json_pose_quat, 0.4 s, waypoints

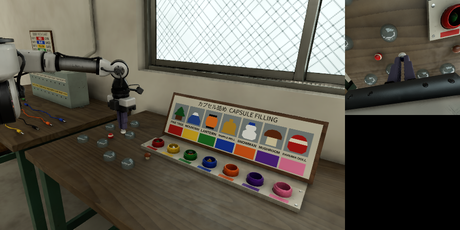R 673 137 78, 1 0 -100, 2 -100 0, 9. Base. Camera 137 -526 416, 75 58 -33, 62 -79 2
{"arm": {"position": [0.673, 0.137, 0.078], "rotation": [0.002, -1.000, -0.012, -0.004], "gripper": 0.009}, "base": [0.000, 0.000, 0.000]}

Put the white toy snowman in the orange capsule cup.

{"arm": {"position": [0.698, -0.028, 0.084], "rotation": [0.002, -1.000, -0.011, -0.004], "gripper": 0.008}}
